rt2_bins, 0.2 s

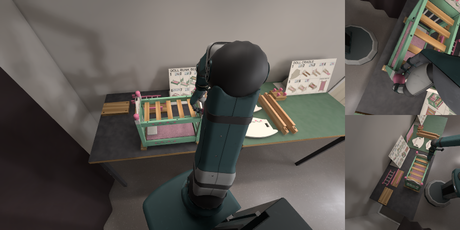R 383 -237 337, -37 -47 -80, 49 63 -60, 22, tips 15 29 124, 21 67 125, 4 65 124. Base. Camera 9 138 895, 57 -29 -77, -45 -89 0

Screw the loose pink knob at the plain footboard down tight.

0 129 128 128 128 128 47 235 128 128 128 128 128 128 128 128 128 128 128 128
